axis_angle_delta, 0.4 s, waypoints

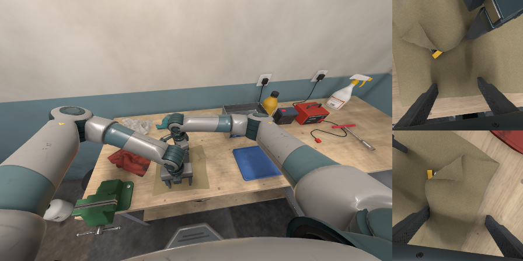R 543 16 916, 0 0 -100, 94 35 0, 125. L 377 36 914, 0 0 -100, 0 -100 0, 89. Base. Head -8 48. Camera 134 -11 1578, 66 -9 -75, -14 -99 0

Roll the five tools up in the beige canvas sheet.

right position: 1.3 -0.4 0.0; rotation: -0.02 -0.04 -1.00 5.4; gripper: 12.5
left position: 0.0 0.0 -0.1; rotation: -0.89 -0.42 0.16 0.2; gripper: 8.9
base: 0.0 0.0 0.0
